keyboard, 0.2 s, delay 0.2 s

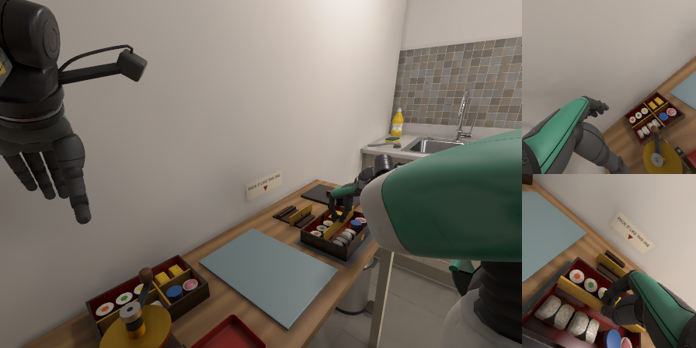R 236 419 701, -2 100 4, -72 -4 70, 0, tips 15 40 125, 24 55 126, 7 55 126, -10 41 60, -22 40 54. L -267 140 312, -1 100 1, 66 1 -75, 96, tips 15 12 123, 21 -106 124, 4 -106 125, -13 -107 122, -28 -104 102. Camera 488, -2 34 94, 100 5 0

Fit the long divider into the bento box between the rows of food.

R> f5 x1
